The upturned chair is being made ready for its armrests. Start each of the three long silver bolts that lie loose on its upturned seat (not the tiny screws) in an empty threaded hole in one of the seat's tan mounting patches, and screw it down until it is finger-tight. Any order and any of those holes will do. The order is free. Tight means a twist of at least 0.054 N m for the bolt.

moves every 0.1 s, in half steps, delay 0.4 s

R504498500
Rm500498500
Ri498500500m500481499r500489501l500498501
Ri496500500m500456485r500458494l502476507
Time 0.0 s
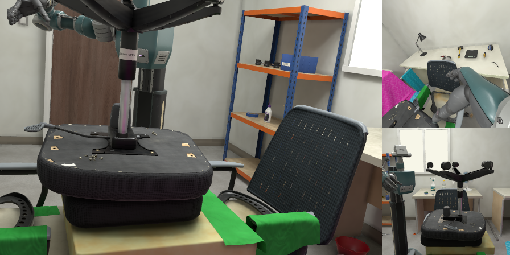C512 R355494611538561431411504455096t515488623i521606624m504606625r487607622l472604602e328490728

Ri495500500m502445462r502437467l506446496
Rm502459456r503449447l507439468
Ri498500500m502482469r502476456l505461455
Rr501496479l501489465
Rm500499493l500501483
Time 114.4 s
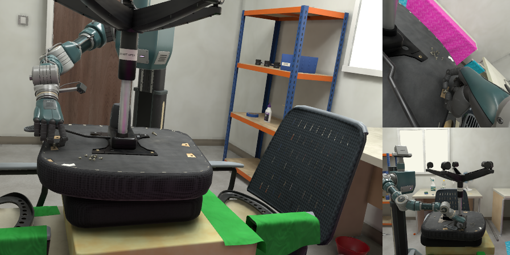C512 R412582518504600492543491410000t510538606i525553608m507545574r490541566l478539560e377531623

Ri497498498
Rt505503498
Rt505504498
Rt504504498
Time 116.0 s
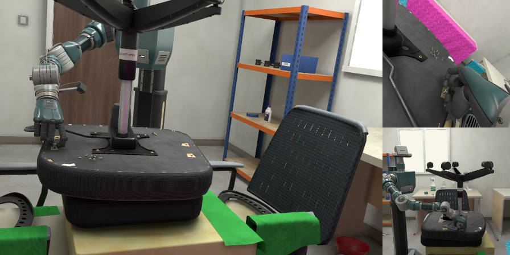C512 R412582518504600492543491410001t509535606i528557608m507545574r490541566l478539560e377531623

Rt504502499i498498498
Rt505502498
Rt505502498i497498498
Rt506502498i497498498
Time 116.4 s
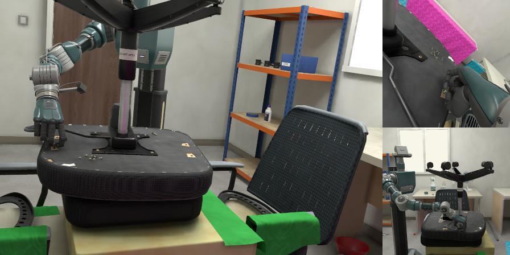C512 R412582518504600492543491410000t510538607i524553608m507545574r490541566l478539560e377531623

Ri497498498
Rt505503498
Rt504504498
Rt502499500i499501500
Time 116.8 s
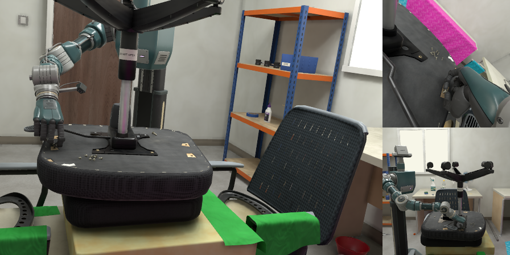C512 R412582518504600492543491410000t514536606i521555608m507545574r490541566l478539560e377531623

Rt502498500i499504500
Rt502497500i499505500
Rt499498500i502503500
Rt494500500i505501500
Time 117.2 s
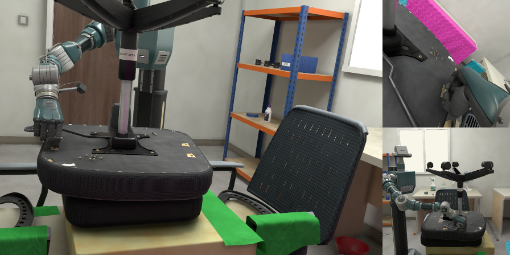C512 R412582518504600492543491410000t517535606i519556608m507545574r490541566l478539560e377531623

Rt490501500i508498500
Rt491502500i508496500
Rt496503500i504495499
Rt501505499i499494498
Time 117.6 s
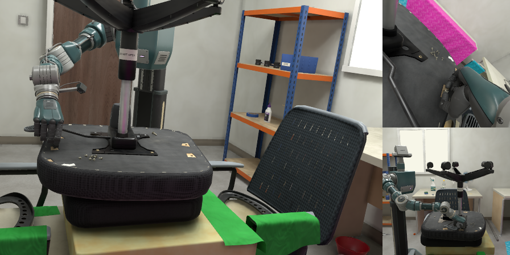C512 R412582518504600492543491410005t516533606i521560608m507545574r490541566l478539560e377531623

Rt504506499i496494498
Rt505505499i496495499
hold
hold
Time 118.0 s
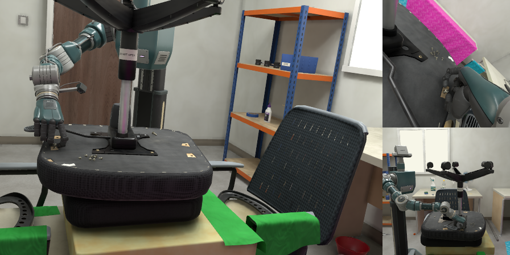C512 R412582518504600492543491410000t509536606i527555608m507545574r490541566l478539560e377531623

Rt504502498i498498498
Rt505502498i497498498
Rt505502498i496498498
Rt505503498
